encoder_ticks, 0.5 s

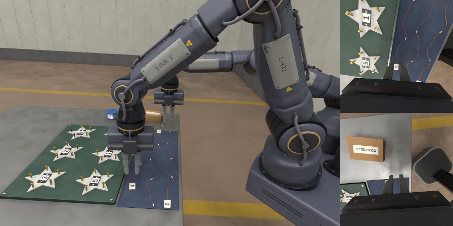R joints -45 86 6 24 -20 85 90, 495 261 894, 0 0 -100, -62 -78 0, 16. L joints 48 15 -2 102 -16 48 -73, 302 527 894, 1 0 -100, -55 -84 0, 16. Torso joints 489. Camera -129 753 1277, 71 -57 -41, -61 -79 5
1532,3030,2122,2317,1819,3021,3068,16,2591,2218,2028,3209,1862,2599,1214,16,489

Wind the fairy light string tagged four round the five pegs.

1532,3036,2122,2311,1819,3018,3068,16,2595,2221,2025,3209,1865,2596,1212,16,489
